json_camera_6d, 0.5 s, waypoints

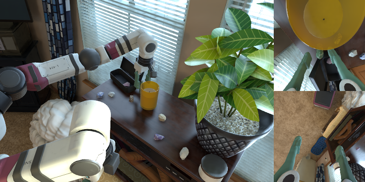R -86 215 513, -3 76 65, 37 -60 71, 100. L 26 -41 1006, -8 71 70, -78 40 -48, 50. Camera 1769, 3 -76 -65
{"right": {"position": [-0.086, 0.215, 0.513], "rotation": [-0.930, -0.260, 0.261, 0.368, -0.600, 0.711], "gripper": 0.100}, "left": {"position": [0.026, -0.041, 1.006], "rotation": [0.619, 0.589, -0.520, -0.781, 0.395, -0.483], "gripper": 0.050}}

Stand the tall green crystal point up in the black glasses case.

{"right": {"position": [-0.086, 0.215, 0.513], "rotation": [-0.930, -0.260, 0.262, 0.368, -0.600, 0.711], "gripper": 0.100}, "left": {"position": [0.026, -0.038, 1.008], "rotation": [0.618, 0.591, -0.519, -0.781, 0.389, -0.488], "gripper": 0.010}}
